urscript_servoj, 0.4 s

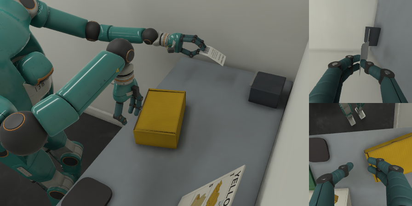R joints 82 53 -57 96 89 -99 -2, 478 -165 165, -5 1 -100, 47 88 -1, 33, tips 0 -26 146, 12 24 146, -12 24 146. L joints 46 39 -25 75 28 -14 20, 741 237 154, 94 -30 -14, -13 4 -99, 0, tips 0 6 144, 12 -6 146, -12 -6 146. Torso joints 474. Base. Camera 638 -766 759, -9 74 -67, 100 5 -8
servoj([1.4275, 0.9237, -1.0004, 1.6766, 1.5512, -1.7304, -0.0394]) # right
rq_move(189) # right
set_thumb([0.000, -0.026, 0.146]) # right
set_index([0.012, 0.024, 0.146]) # right
set_middle([-0.012, 0.024, 0.146]) # right
servoj([0.8048, 0.6743, -0.4377, 1.3053, 0.4863, -0.2449, 0.3508]) # left
rq_move(255) # left
set_thumb([0.000, 0.006, 0.144]) # left
set_index([0.012, -0.006, 0.146]) # left
set_middle([-0.012, -0.006, 0.146]) # left
set_torso([0.474])
set_base([0.000, 0.000, 0.0000])

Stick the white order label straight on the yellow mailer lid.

servoj([1.4673, 0.8734, -1.0149, 1.3579, 1.4806, -1.7016, -0.3999]) # right
rq_move(188) # right
set_index([0.012, 0.025, 0.147]) # right
set_middle([-0.012, 0.025, 0.146]) # right
servoj([0.6877, 0.4559, -0.3027, 1.6115, 0.1954, -0.5899, 0.3936]) # left
set_thumb([0.000, -0.017, 0.129]) # left
set_index([0.012, 0.013, 0.135]) # left
set_middle([-0.012, 0.014, 0.135]) # left
set_base([0.000, 0.000, -0.0001])
